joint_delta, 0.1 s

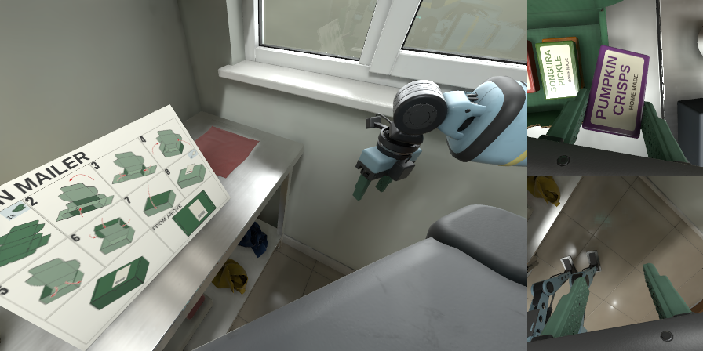R joints 120 84 -98 128 94 -92 44, 346 -386 1024, 0 1 -100, 0 -100 -1, 60. L joints 116 131 -87 131 89 -88 18, 191 562 1040, 22 5 -98, 32 -95 2, 54. Torso joints 471. Base. Head -22 45. Camera 146 -31 1393, 65 -27 -71, -38 -93 0

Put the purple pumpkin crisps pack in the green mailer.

R500500499499500500500500 L484524519431503465488494 B500500500
